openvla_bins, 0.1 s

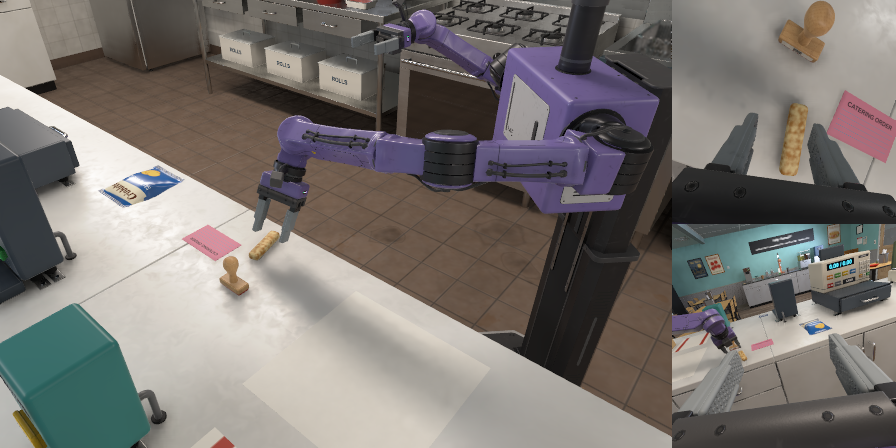R 85 -495 1407, -81 40 -42, -57 -44 69, 94. L -141 14 1107, -30 92 26, -89 -37 26, 56. Camera 1595, -2 -82 -58

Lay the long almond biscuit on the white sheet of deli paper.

128 128 128 128 128 128 255 126 126 134 128 128 128 152
